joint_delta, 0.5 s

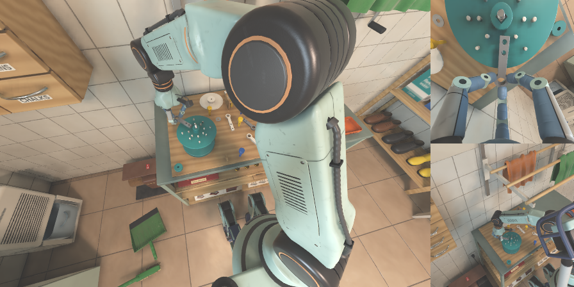R joints -29 22 82 -6 65 -75, 466 255 143, 0 0 -100, -29 96 0, 20, tips 0 -20 145, 14 9 145, -14 8 144. Torso joints 124. Base. Camera 53 194 596, 48 -12 -87, -25 -97 0

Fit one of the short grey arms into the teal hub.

R498508493496502467485t500507497i493496496m507496497 B500500500
